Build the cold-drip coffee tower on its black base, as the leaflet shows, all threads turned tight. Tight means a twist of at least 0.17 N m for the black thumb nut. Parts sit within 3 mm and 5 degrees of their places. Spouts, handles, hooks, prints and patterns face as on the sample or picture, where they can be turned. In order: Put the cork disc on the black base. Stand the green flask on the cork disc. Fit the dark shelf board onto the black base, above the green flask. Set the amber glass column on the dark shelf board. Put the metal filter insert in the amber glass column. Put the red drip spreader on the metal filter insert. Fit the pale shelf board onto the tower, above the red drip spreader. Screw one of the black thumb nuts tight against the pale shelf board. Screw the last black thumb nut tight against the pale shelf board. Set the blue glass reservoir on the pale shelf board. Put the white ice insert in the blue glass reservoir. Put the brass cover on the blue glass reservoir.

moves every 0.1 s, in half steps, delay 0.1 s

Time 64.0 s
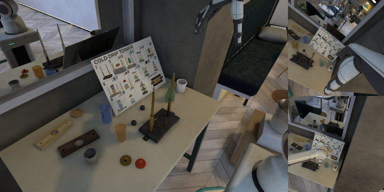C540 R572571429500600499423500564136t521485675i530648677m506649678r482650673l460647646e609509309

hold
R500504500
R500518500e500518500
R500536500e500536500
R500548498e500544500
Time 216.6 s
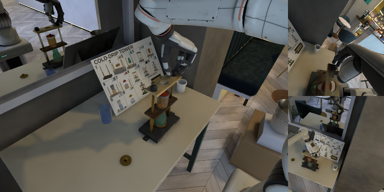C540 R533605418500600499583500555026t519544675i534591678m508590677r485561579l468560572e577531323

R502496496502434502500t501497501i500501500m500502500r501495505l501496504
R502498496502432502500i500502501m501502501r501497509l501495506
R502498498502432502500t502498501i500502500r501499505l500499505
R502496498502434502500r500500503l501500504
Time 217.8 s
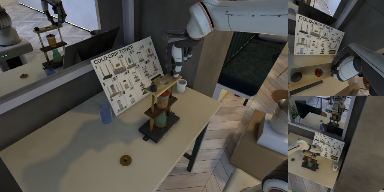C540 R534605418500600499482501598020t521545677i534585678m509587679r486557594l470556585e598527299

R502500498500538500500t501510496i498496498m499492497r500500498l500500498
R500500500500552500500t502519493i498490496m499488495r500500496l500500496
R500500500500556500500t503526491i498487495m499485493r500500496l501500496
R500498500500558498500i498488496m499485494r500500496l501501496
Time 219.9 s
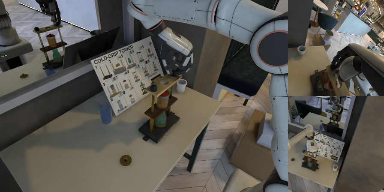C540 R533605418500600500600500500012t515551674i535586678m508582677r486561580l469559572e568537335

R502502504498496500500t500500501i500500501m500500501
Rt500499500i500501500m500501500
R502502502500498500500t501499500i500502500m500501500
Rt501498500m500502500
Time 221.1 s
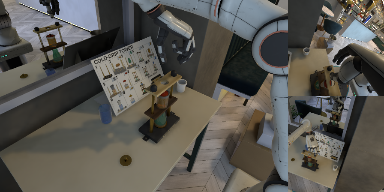C540 R529589418500600500599500516049t521531677i534602678m509602678r486556590l470555582e568537333

R436484493500462500500r500500503
R435498491500462502500
R435506491502462502500r500501502l501500501
R441514492502462502500
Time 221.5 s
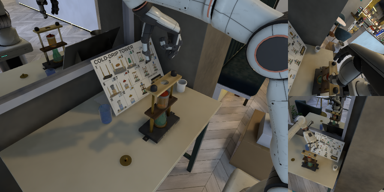C540 R515587416501600499590500543068t521522677i534611678m509611678r486556593l469555584e564537331

R445518492500462502500
R447522492502462502500
R449524492502464502500
R451524493502464504500
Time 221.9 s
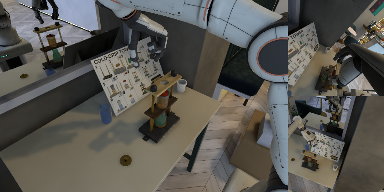C540 R502591415501600499574500567068t522522677i534611678m509611678r486557594l470555585e563537328

R451528493500462504500
R454530493500462504500
R454534493502462502500
R456534493502462502500
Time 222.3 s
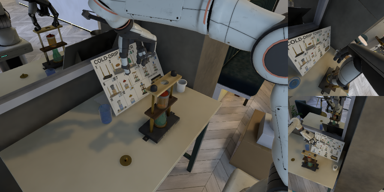C540 R491598414501600499552500585068t522522677i534611678m509611678r486557594l470555585e563536326

R458534493502462504500
R460536494502462504500
R460538494500464504500
R460540494500464504500
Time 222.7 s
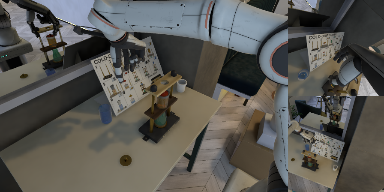C540 R482606412501600499526500597068t522522677i534611678m509611678r486557594l470555585e564535324

R460542494502462504500
R463544492502462502500
R465544492500464502500
R464548494500464504500
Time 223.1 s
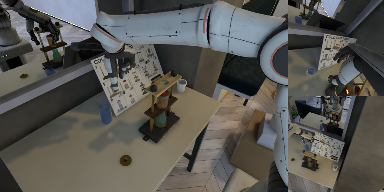C540 R473615411502600500498500600068t522522677i534611678m509611678r486557594l470555585e564535323

R464552494500462504500
R464552494500464504500
R464554494500462504500
R468558495500464504500
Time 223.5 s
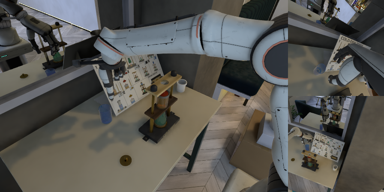C540 R464626410502600499470501595068t522522677i534611678m508611678r486557594l470555585e562536325

R470562495500466504500
R474558495500470504500
R482550496500476504500
R490536497500484504500
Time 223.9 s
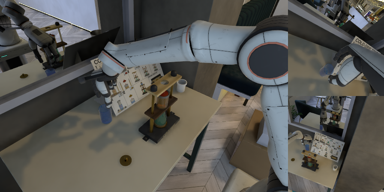C540 R458639409502600499447501585068t522522677i534611678m508611678r486557594l470555585e559538328

R498520500
R502506500500498502500
hold
hold
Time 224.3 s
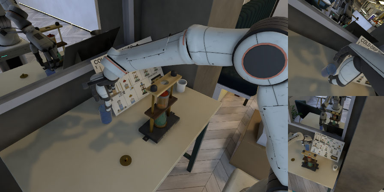C540 R457643409501600499443501582068t522522677i534611678m508611678r486557594l470555585e558539330

hold
R502514500
R504528500
R504538500
R502534500
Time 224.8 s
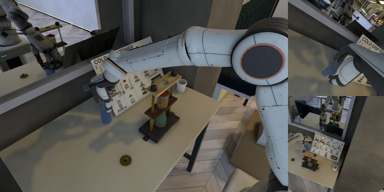C540 R457646409501600499443501582068t522522677i534611678m508611678r486557594l470555585e557540331

R502532500
R502522500t500503500i500497500m500497500
R502512498t500509500i500491500m500491500
R502504498t500501500i500499500m500499500
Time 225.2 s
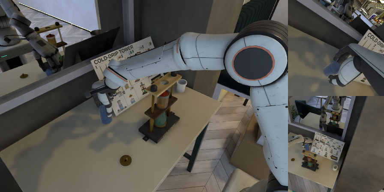C540 R457653409500600499443501582067t522522677i534611678m508610678r486557594l470555585e555542332

R502500500t500505499i500498499m500498499r500500498l500500498
Rt500509499i499496499m500496499r500500496l500500496
Rt500511499i499494500m500494499r500500496l501500496
Ri500496500r500500496l501501496
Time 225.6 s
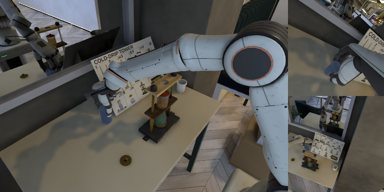C540 R457654409500600499443501582054t522530676i534605677m508605677r486557592l470556583e555542332

Rt500508499i500496500m500495499r500500496l501501496
Rt501509499i500495499m500494499r499500496
R502496498r499501496l500501497
R502482498r500501496l500501497
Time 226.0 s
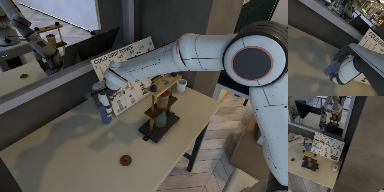C540 R457654409500600499443501582052t521531676i534603678m508604678r486557586l470557578e555542332

R504466500
R516444502r500501497l500501497
R532430501
R546418501r499502498l500501498
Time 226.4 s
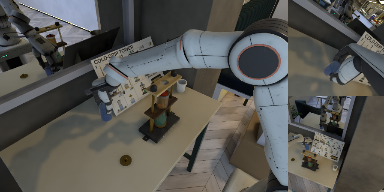C540 R458648409500600499443501582052t522530677i534603678m509604678r486558582l470558574e558540331

R554414500500498500500
R559414498500496500500
R560416501500494500500t500510498r500502499l500501500
R562414501498492498500
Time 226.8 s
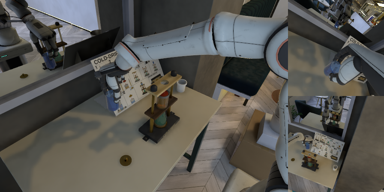C540 R469630409499600500442500581052t522530677i534603678m509604678r486560580l469559572e570533324

R563416499498492498500
R563418499498492498500
R565416497498492498500
R567418497498492498500
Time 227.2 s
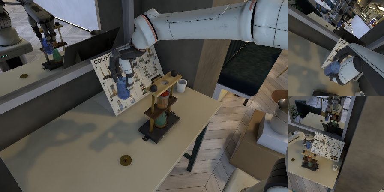C540 R482612409500600500437500578052t521530676i534603678m509604678r486561580l469560572e581529317

R569420497498492500500
R571420498498492500500
R573424496500492498500
R577428494500494498500
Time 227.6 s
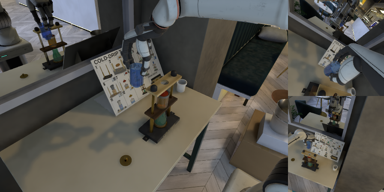C540 R497595409499600499432500574052t521530676i534603678m509604678r486561580l469560572e590527309

R579436491498494498500
R582454487
R580476485
R562504485
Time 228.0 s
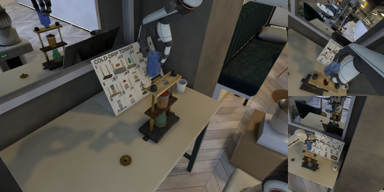C540 R514582407499600500429500571052t521530676i534603678m509604678r486561580l469560572e597526301

R538526488
R517526494
R506512499
hold
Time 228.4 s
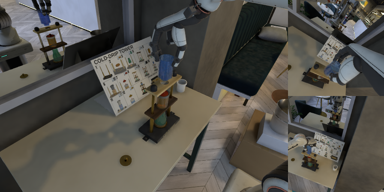C540 R523585404500600499429500571052t521530676i534603678m509604678r486561580l469560572e600527295

hold
R500498500
hold
R500500500
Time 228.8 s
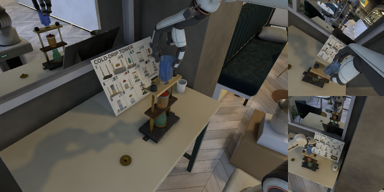C540 R523585404500600499429501571052t521530676i534603678m509604678r486561580l469560572e600527295

R500504500
R500510500
R502516500
R502520500t502510499
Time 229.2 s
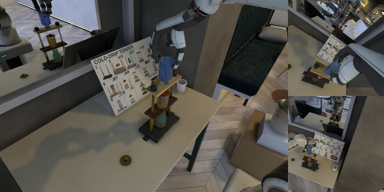C540 R523587404500600499429501571052t521530676i534603678m509604678r486561580l469560572e600527295

R500520500502500500500
R500516500
R500512498
R500508498
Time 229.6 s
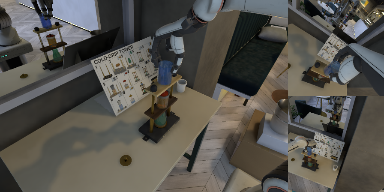C540 R523592404500600500429501571052t523530677i534603678m509604678r486561580l469560572e600527295

R500504498
hold
hold
R502500500500498500500t500505499i500498500m500497499
R502500500500496500500t500499500i500499500m500499500
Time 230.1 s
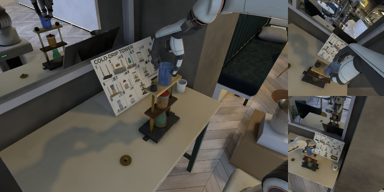C540 R523592404500600500429500570052t522530677i534603678m509604678r486561580l469560572e600527295

Ri500501500m500501500
Rt500499500i500502500m500502500
R500496500t500498500i500503500m500503500
R500490500t500497500i500503500m500503500
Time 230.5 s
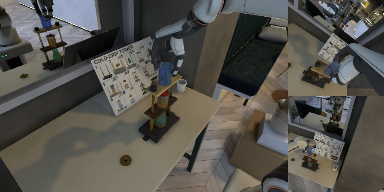C540 R523592404500600500428500569055t522529677i534605678m509606678r486561580l469560572e600527295

R500474498t500494500i500505500m500505500r500497504l501497503
R502458502t499497500i500501500m500501500r500498504l500498504
R508446523t499495500i500504500m500503500r500497509l501497508
R515452548l501499505
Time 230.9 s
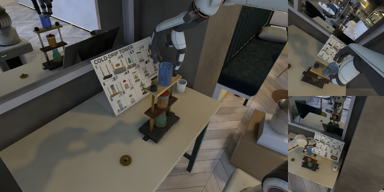C540 R523586405500600500428500569064t522524677i534609678m509609678r486559584l469557576e600527295

R524488573r500500505
R533528588500498498500m500501500r500500503l501500502
R538552591r500500503l500500502
R537560586504498498500r500500503l500500502
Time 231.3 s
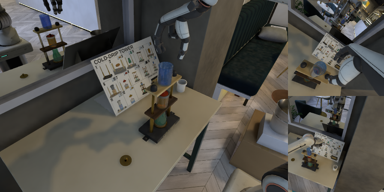C540 R528586421501600499427501569070t521521677i534612678m509612678r486558591l470556581e595526305

R537566585506498497500r500500502l500500502
R536566578506498497500
R536568574506498497500l501499502
R536572572506498497500
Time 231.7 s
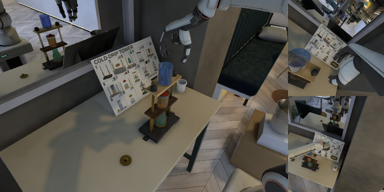C540 R536600440503600502426501567070t521521677i534612678m509612678r486558594l469556584e591528319

R536574574506498497500
R535574570506498497500
R535578568506498497500
R535580564506498497500
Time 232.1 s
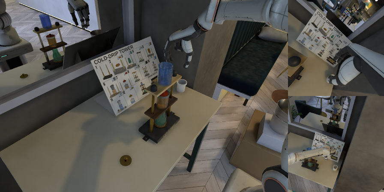C540 R544616456506600505425501566070t521521677i534612678m509612678r486557594l470555585e589532334

R535582564506498497500
R534582560506498499500
R534586556
R529582545
